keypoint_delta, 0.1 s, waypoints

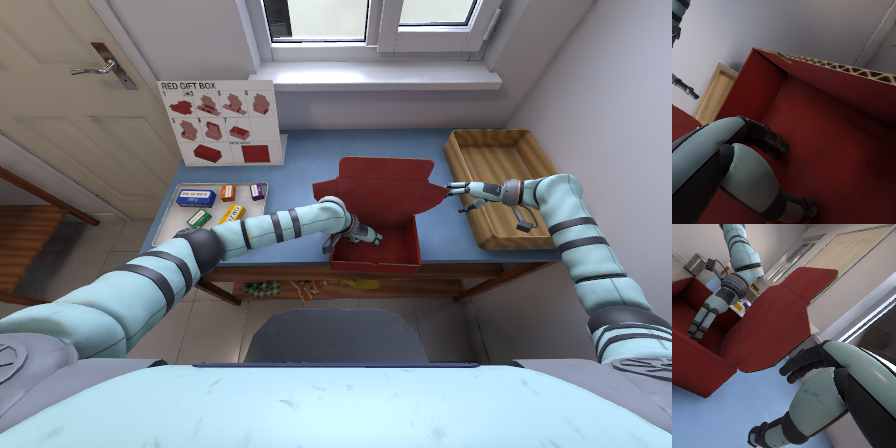R 327 514 365, -40 90 18, -82 -44 37, 60, tips 13 3 105, 17 76 106, 4 76 105. L 84 635 300, 3 98 17, -100 1 10, 57, tips 13 -5 104, 18 -75 105, 3 -75 105. Base. Head 0 56. Camera 1410, 0 87 50, 100 0 0

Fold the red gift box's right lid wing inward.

R473504459511503503501501504t500500499i500500500m500500500 L498511500502498501493500502t501497500i500504501m500500500 B500500500 E502499
